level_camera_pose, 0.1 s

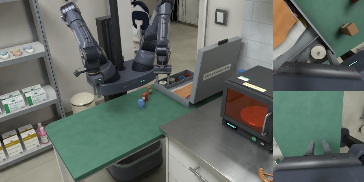R -249 644 1162, 0 100 0, -54 0 84, 27. L 126 762 1480, 1 100 0, -98 1 19, 59. Base. Camera 804, -3 48 88, 100 6 0
R438661540500600500446500584027 L532691620501600500402501519059 B500500500

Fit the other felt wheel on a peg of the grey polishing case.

R438661541 L532691620501600500402501519064
